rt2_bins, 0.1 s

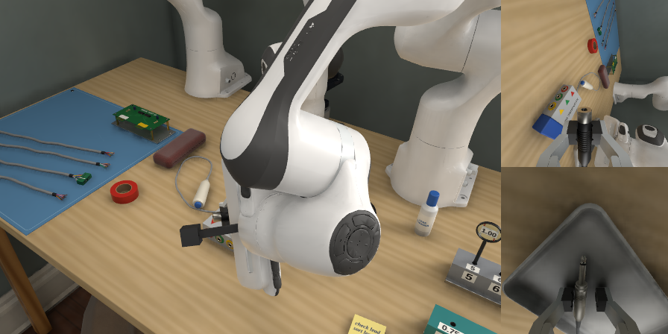R 189 111 18, -9 -4 -99, -39 92 0, 25. L 524 214 137, -15 -85 -51, -30 -46 84, 15. Camera 861 579 606, -58 -55 -60, -68 73 0

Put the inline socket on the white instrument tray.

0 128 128 132 128 128 128 175 126 128 128 129 125 126 255
